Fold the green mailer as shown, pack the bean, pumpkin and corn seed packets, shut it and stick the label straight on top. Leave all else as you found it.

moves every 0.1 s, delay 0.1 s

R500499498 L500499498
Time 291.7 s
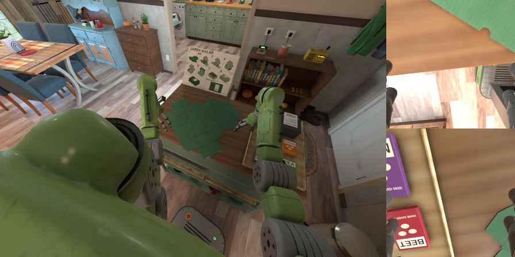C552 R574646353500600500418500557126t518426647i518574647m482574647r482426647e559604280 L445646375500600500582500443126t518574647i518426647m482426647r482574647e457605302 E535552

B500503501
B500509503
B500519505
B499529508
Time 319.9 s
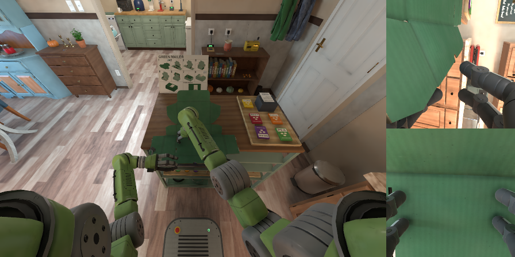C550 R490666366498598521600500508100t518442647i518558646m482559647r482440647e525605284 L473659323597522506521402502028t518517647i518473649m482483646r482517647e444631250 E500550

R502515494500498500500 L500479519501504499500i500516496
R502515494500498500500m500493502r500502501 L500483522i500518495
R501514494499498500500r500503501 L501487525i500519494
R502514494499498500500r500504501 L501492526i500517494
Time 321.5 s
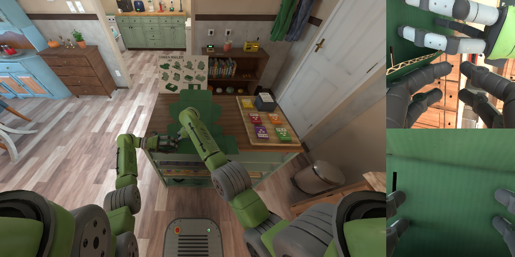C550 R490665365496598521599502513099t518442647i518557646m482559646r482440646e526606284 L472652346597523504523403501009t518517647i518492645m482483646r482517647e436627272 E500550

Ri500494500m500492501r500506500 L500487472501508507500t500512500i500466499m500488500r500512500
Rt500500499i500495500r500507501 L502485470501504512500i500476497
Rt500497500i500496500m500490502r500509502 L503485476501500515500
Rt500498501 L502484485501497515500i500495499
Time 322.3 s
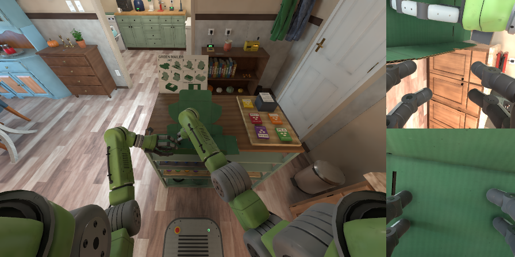C550 R490666364497598521599500514083t518450647i518549646m482559645r482442645e526606282 L471640336586551511551414502059t518530647i518456646m482470647r482530647e442622258 E500550

R502505497t500501500m500495502r500504501 L492489526508491508500i500511501
R502495498 L490501527513499508500i500509500
R506489500502501500500 L488509529516504508500
R511486502505503500500t500503500i500489500m500488501r500512501 L487511528517505508500
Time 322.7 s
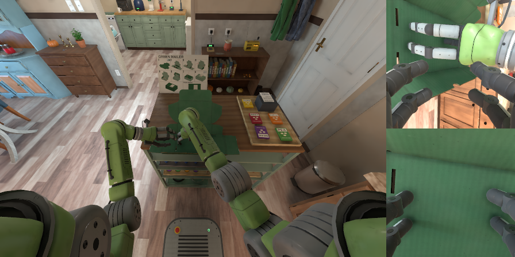C550 R490665363497598520599500514081t518451647i518549646m482556646r482445646e526605282 L467638347578557525560420496046t518530647i518468647m482470647r482530647e441622260 E500550

R517491500507504500500t500517499i500470496m500468498r500531498 L487510526518505508500
R521497500508504500500t500499500i500501500m500497500r500504500 L488510525518505508500
R524501500508505501500t500496500m500504500r500496500 L488511526517504509500
R523503501508505501500 L488512528517504509500
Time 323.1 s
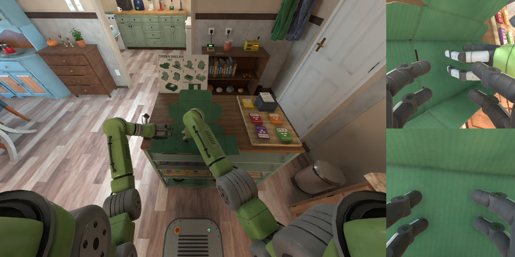C550 R498662364498596529600499508062t518457647i518535646m482539647r482461646e530607276 L461642359574558533567430473045t518530647i518470647m482470647r482530647e439625266 E500550

R523503501508505500500 L488512528517504508500
R523503501508505500500e510514485 L488512528517505508500e497503507
R522502501508506500500 L487511528517505509500
R521503500507506500500 L488512529517505509500
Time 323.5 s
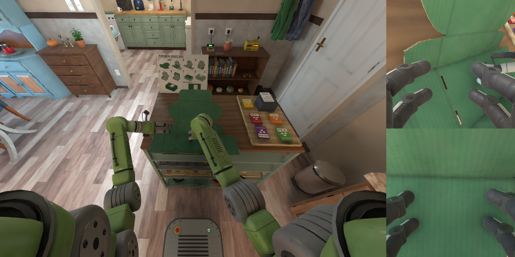C550 R507662365500592540600500501079t518452647i518547646m482548647r482452647e534611269 L456646371570558541571447454045t518530647i518470647m482470647r482530647e437626272 E500550

R515504500505504500500 L493517533514503506500
R508507500503501500500 L502524537509501504500
R503508500 L515521529504501502500
R501509499 L527512515
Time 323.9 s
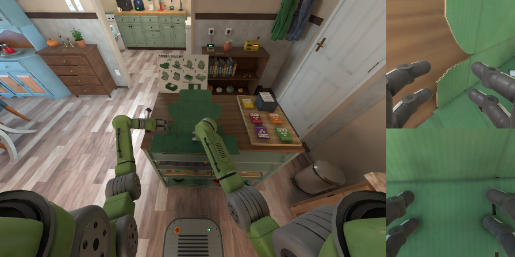C550 R512664366502589545600500497079t518452647i518547646m482548646r482452646e537614266 L455653386568556547572460443045t518530647i518470647m482470647r482530647e434626281 E500550

R501510499 L524505504
L513502500
hold
hold
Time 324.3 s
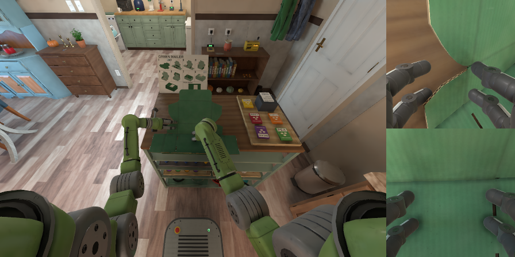C550 R511664367502589546600500497079t518452647i518547646m482548646r482452646e537615266 L462655388568556547572461442045t518530647i518470647m482470647r482530647e437626284 E500550

hold
Rm500499501r500499501
hold
L501500499
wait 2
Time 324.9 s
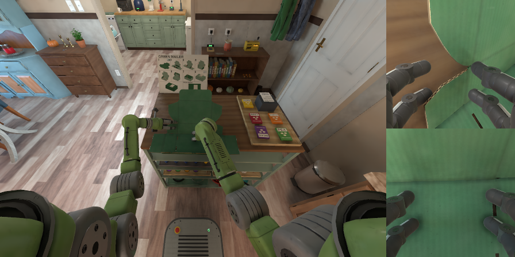C550 R512664367501589546600500497079t518452647i518547646m482548646r482452646e537615266 L462656388568556547572461443045t518530647i518470647m482470647r482530647e437626284 E500550

Rr500499501
Rm500499502r500499502
L501498495500501499500
L502492484500502498500
Re500502499 L505486475500503497500e502509482
L510484471500504496500
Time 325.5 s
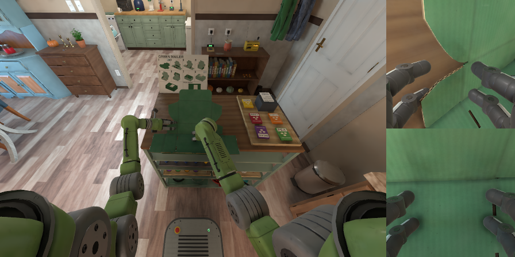C550 R512664367501589545600500497079t518452647i518547646m482548647r482453647e537615266 L462654385569555546571460442045t518530647i518470647m482470647r482530647e437627282 E500550

Rr500498500 L516486473500506496500
L523489477499507495500
Rr500497500 L529493483499507495500m500503500
L533498490499507495500
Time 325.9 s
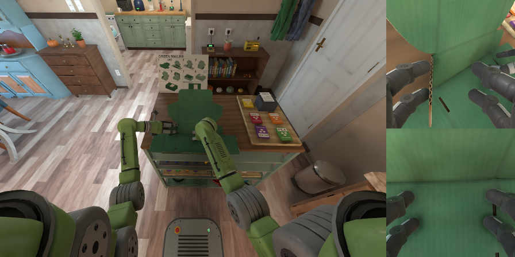C550 R512663367502589546600500497079t518452647i518547646m482548647r482453647e537614267 L468648374575551542565457437045t518530647i518470647m482468647r482530647e439629275 E500550

Rm500498500 L534504497500507495500m500504500
L533509505500507495500
R501510499m500499500 L528513510500506495500
L521515514499505496500m500501500
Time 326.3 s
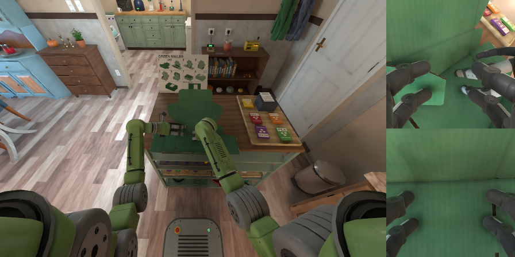C550 R512663367502589546600500497079t518452647i518547646m482548647r482452647e537614267 L481649372582546534555452432045t518530647i518470646m482470647r482530647e442629276 E500550

L513514513499504497500m500499500
L507509507
hold
Lm500498500
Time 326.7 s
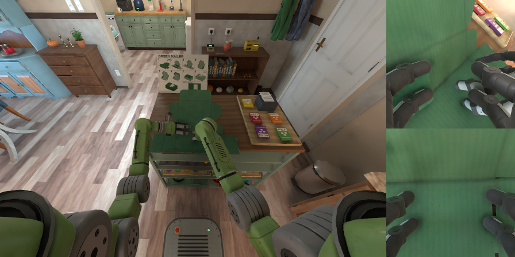C550 R512663367501589545600500497079t518452647i518547646m482548646r482452647e537614266 L487653376586543529549450429044t518530647i518470646m482471647r482530647e442628282 E500550

hold
hold
Rr500498500e500510500 L484489490500496503500e500499500
L467478482500492506500m500498500e495503473
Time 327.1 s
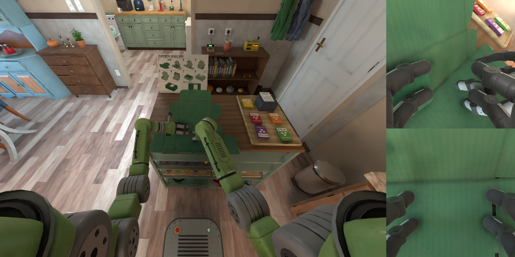C550 R512663367501589546600500497079t518452647i518547646m482548646r482452647e537614266 L487653376586543529549450429044t518530647i518470647m482471647r482530647e442628282 E500550

L454477485499490506500e492501476
L452485493496491505500m500499500e489496491
Rm500500501 L459493494490493502500m500501500e489494502
L470498489484494498500m500501500e491494502
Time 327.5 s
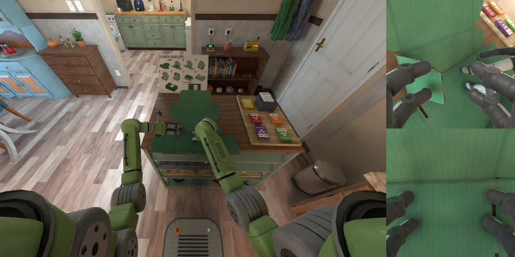C550 R512664367502589546600500497079t518452647i518547646m482548646r482452646e537616267 L471647372578549538561452437044t518530647i518470646m482469647r482530647e439629275 E500550

Rr500498501e500506499 L478502485481494496500e493493500
L481502484481495496500
L483503483481495496500
L483503483481495496500
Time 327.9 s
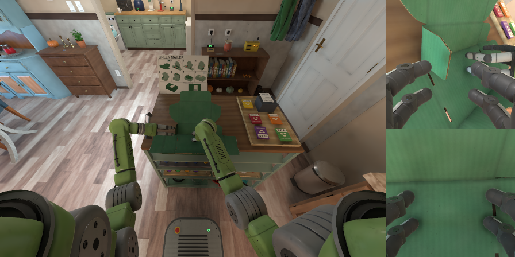C550 R512665367502589546600500497079t518452647i518547646m482548646r482452646e537617266 L461648366577555532563437455044t518530647i518470646m482470647r482530647e436627274 E500550

Rm500500502 L483504484481495496500
L482503484481496496500
L483504482481496496500
Rm500500501 L485506479481497497500
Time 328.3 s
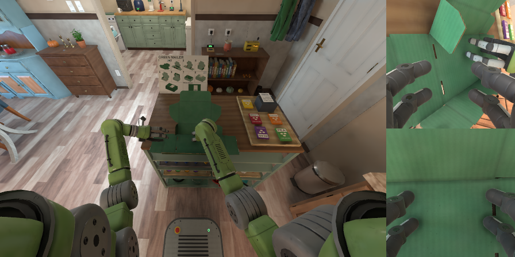C550 R512665367502589546600500497079t518452647i518547646m482548647r482452647e537617266 L453649359579557523561424478044t518530647i518470646m482470647r482530647e434624274 E500550

L491514472482502498500
L499521465484507499500
L512521467489509500500
L522516476493508501500
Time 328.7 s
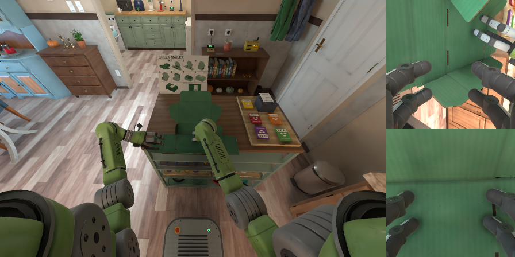C550 R512665367502589546600500496079t518452647i518547646m482548647r482452647e537617267 L449655347581558508559419497044t518530647i518470646m482470647r482530647e432620273 E500550

L527505495
L525496511500500500500
Rm500499500 L520488523503496499500
Rm500500499 L517486527505494499500
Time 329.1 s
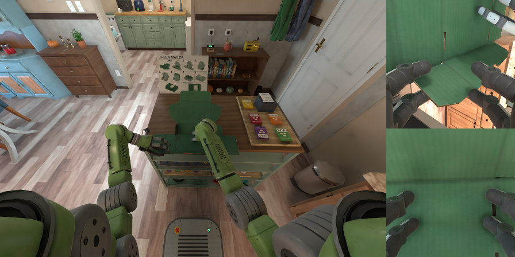C550 R512665367502589546600500496079t518452647i518547646m482548647r482452647e537617267 L458658343581559499559419498044t518530647i518470646m482470647r482530647e435620272 E500550

Rm500500499 L521486525506492500500
Rm500500501e500502499 L528489518507490500500e511514489
Rm500500501 L534493509506492500500
L537498501504494500500m500502500
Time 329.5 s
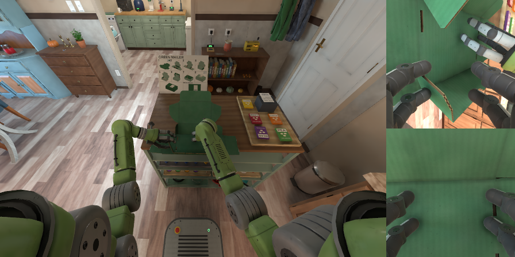C550 R512665367501589546600500497079t518452647i518547646m482548646r482452646e537617266 L467652353580558512559419498044t518530647i518470646m482469647r482530647e438622272 E500550

Rm500500501r500497500 L537501494
L534505488501499499500m500503500
L526507483501500499500
L517509482
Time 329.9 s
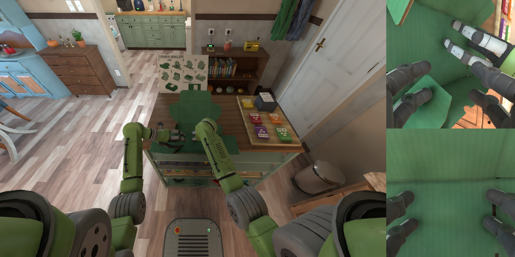C550 R512664367501589546600500497079t518452647i518547646m482548646r482452646e537616266 L481652351579558518559419498044t518530647i518470646m482470647r482530647e443626265 E500550

L508506487
hold
Rr500498501
Lm500500499
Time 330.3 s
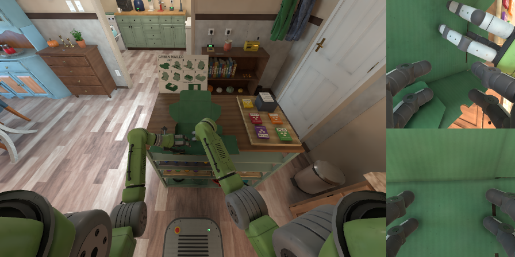C550 R512664367502589546600500497079t518452647i518547646m482548646r482452646e537616267 L485654346580558519559419498044t518530647i518470646m482471647r482530647e445628259 E500550

hold
Lm500499500
hold
L498498501t500502499i500497500m500496500r500502499
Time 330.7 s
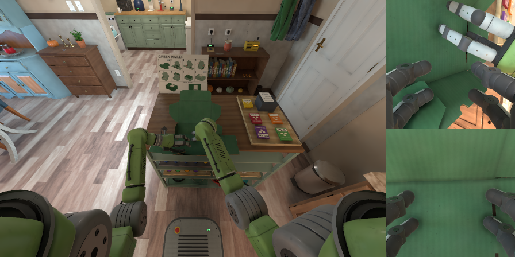C550 R512664367501589546600500497079t518452647i518547646m482548646r482452647e537616266 L485654346580557518559419498044t518530647i518470646m482472646r482530647e445628259 E500550

L486486507501498500500t500508500i500492500m500489500r500508500
L473473512502497500500t500513500i500486500m500481500r500513500
Rm500501501 L463466506t500516500i500483500m500477499r500517500
L462468497501501500500t500517500i500482500m500481500r500518500
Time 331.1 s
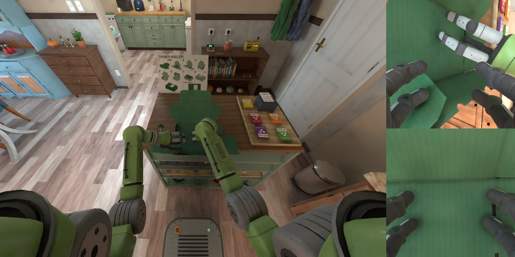C550 R512664367501589546600500497079t518452647i518547646m482548646r482452647e537616266 L480648349579557521559419498058t518537647i518464647m482462646r482536647e443626261 E500550

L470478494505507499500t500518500i500481500m500484500r500519500
L480489497509514497500t500517500i500481500m500485501r500519500
L486499502512519496500t500516500i500481500m500484500r500519500
L489504506514522495500t500512500i500485499m500487499r500515499
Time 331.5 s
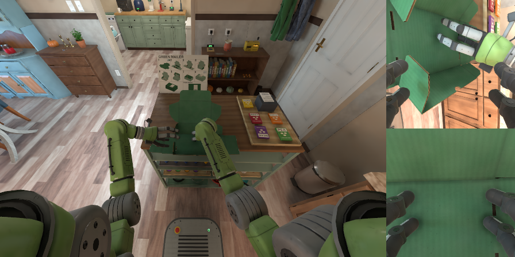C550 R512664367501589546600500497079t518452647i518547646m482548647r482452647e537616267 L468639348582554518556418487103t518560647i518441647m482439647r482559647e440621265 E500550

Re500502499 L490507508515523495500m500492499e486496532
L491508508515523495500t500505500i500497500m500497500
L491508508515522496500
L492508508516522496500
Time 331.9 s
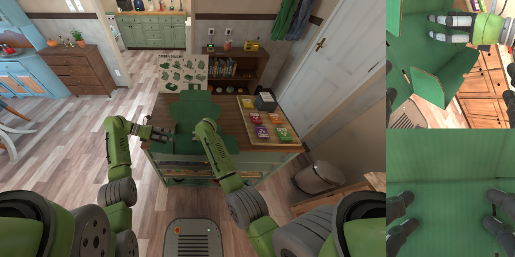C550 R512663367502589546600500497079t518452647i518547646m482548647r482452647e537615266 L463640349589546501541421455126t518572647i518426646m482426646r482574646e434618277 E500550

L493509509516522496500e489478534
Re500504499 L494510509517521496500e490474535
L494510510518520496500e491474534
L495513511520518497500e493480531
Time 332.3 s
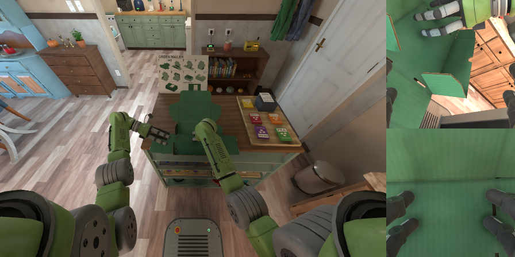C550 R512665367502589546600500497079t518452647i518547646m482548647r482452647e537616266 L460645353589541483517433428126t518574647i518426647m482426646r482574646e430611291 E500550

L498514514522515497500
L500518516524511497500
Rr500497500 L503521519526507497500
Re500502499 L505524521528503496500e501528500
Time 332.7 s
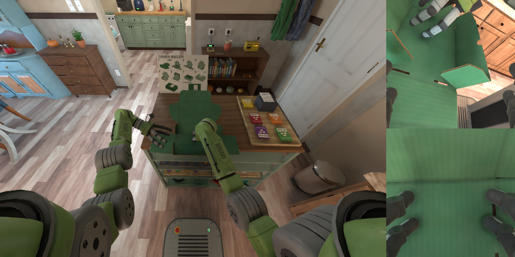C550 R512664367501589546600500497079t518452647i518547646m482548647r482452647e537616266 L458651358587542475495457410126t518574647i518426647m482426646r482574646e427607302 E500550

L507525522528501496500
L506524520526500496500
L504515513518500498500
hold
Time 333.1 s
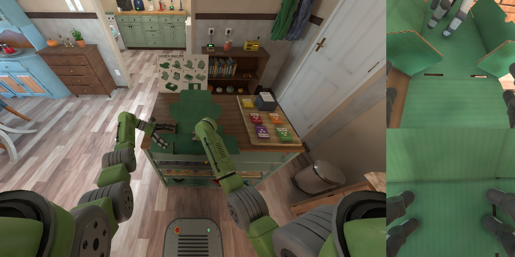C550 R512663367502589546600500497079t518452647i518547646m482548647r482452646e537615266 L460659366589544487489493401126t518574647i518426647m482426646r482574646e428616303 E500550

L501501502
hold
L501500500
hold
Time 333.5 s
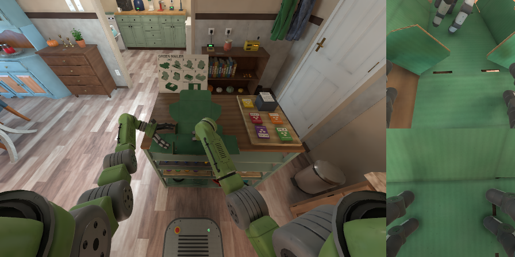C550 R512663367502589546600500496079t518452647i518547646m482548647r482452646e537615266 L461661368589544491490500401126t518574647i518426647m482426646r482574646e428617302 E500550

Lt500504497i500495498m500495498r500505498
Rr500497501 Lt500514492i500486493m500486493r500514493
Lt500522485i500477486m500477486r500523486
Lt500522483i500477484m500476484r500523484
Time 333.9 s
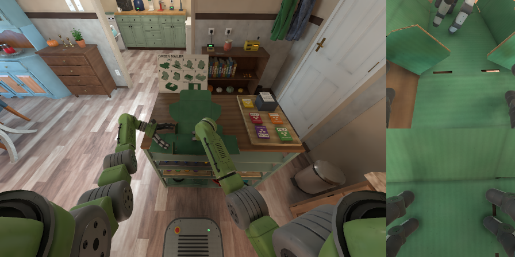C550 R512663367502589546600500496079t518452647i518547646m482548647r482452646e537615266 L461661368589544491490500401126t518579644i518421645m482422645r482579644e428618302 E500550

Li500484488r500516488
Rr500496501
Lr500504497
hold
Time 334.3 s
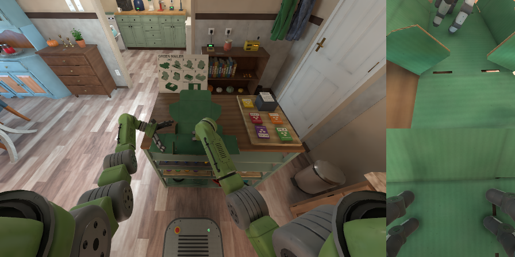C550 R512663367502589546600500497079t518452647i518547646m482548647r482452647e537615266 L461661368589544491490500401126t518600627i518399630m482399629r482600630e428618302 E500550

L503500500500500499500i500499499
Rr500496500 L515504502499503495500
L528508504499505492500
L529507499499505493500
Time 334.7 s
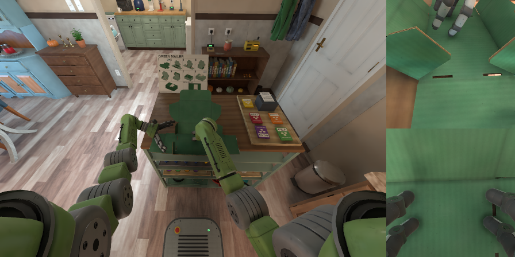C550 R512663367501589546600500497079t518452647i518547646m482548647r482452647e537615266 L465662368591540488487500401126t518601627i518398629m482398629r482602629e428617304 E500550

L523504491499503496500
L513501482500502498500
L506500476
L502500474500499499500
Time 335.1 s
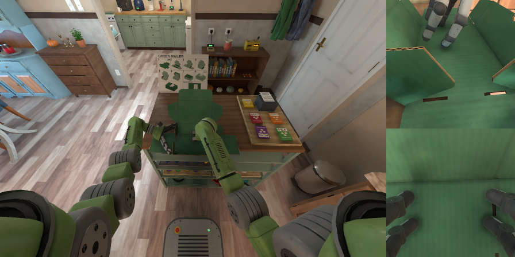C550 R512663366502589545600500497079t518452647i518547646m482548647r482452647e537615266 L472664364593534484483500401126t518601627i518397628m482398629r482602629e432618304 E500550

L503500475500497499500
L508500482499493498500
L511498489499489496500
L509498495499491497500
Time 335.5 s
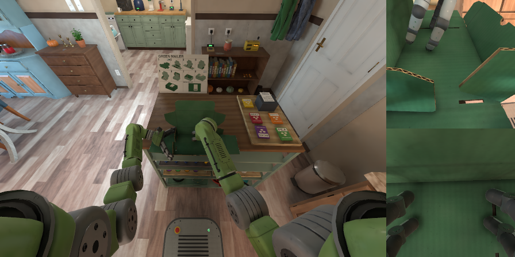C550 R512663367502589545600500497079t518452647i518547646m482548647r482452646e537615266 L474663356594533492491500400126t518601627i518396627m482398629r482602629e434627290 E500550

hold
Li500502502
Rm500499501 L502500500
Lm500503502r500497502
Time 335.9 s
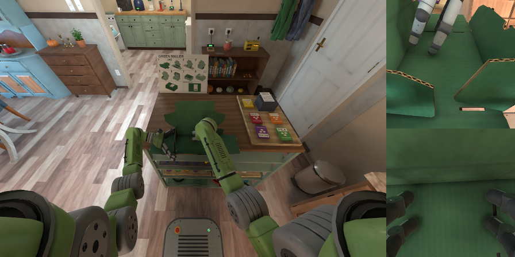C550 R512663367502589545600500497079t518452647i518547646m482549647r482451646e537615266 L475663355595531497497499400126t518601627i518396627m482398629r482602629e436631284 E500550

Rr500497501 L502500501i500502502m500510506r500490506
L502500502m500513508r500487509
L502499503m500506504r500487508
Rr500498501 L502500503m500497498r500489507
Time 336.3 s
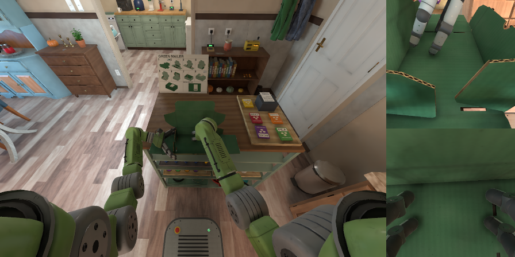C550 R512663367501589545600500497079t518452647i518547646m482549647r482451647e537615266 L475663356595531497497500400126t518601627i518396627m482405633r482592635e436631284 E500550

Rm500499500 L502500503r500490506
L502500503t500499501i500503502m500501501r500497502
Rm500498500 L502499503t500495504i500509507m500509506r500494503
L502499503m500510506
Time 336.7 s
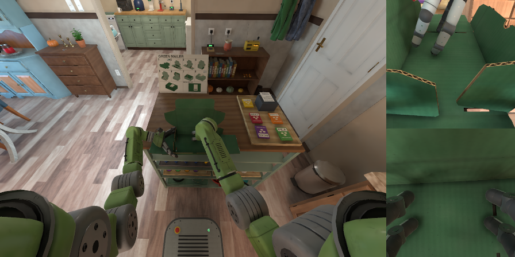C550 R512663367501589546600500497079t518452647i518547646m482549646r482451647e537615266 L475663357595531497497499400126t518601627i518397628m482403632r482585640e436630286 E500550

Rm500498501 L502499503i500506505r500493503
L502499503i500506504
L502499503i500505504
Rr500499500 L502499503
